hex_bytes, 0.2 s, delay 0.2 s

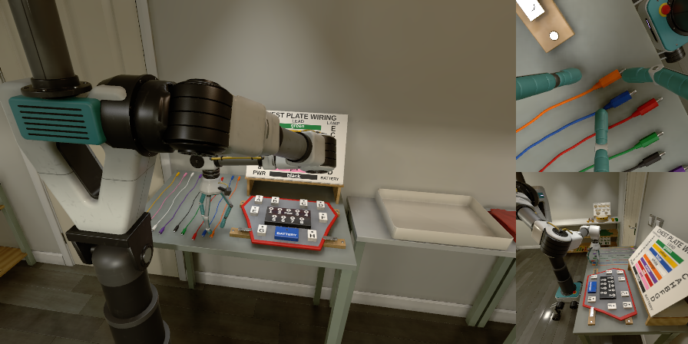R -156 665 840, -1 99 -10, -94 -4 -34, 50, tips 0 -32 200, 27 16 199, -28 15 200. Base. Camera 1549, 1 46 89, 100 -2 0

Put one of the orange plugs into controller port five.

7FB7FC802800800800B70800800800800800800800800800800800800
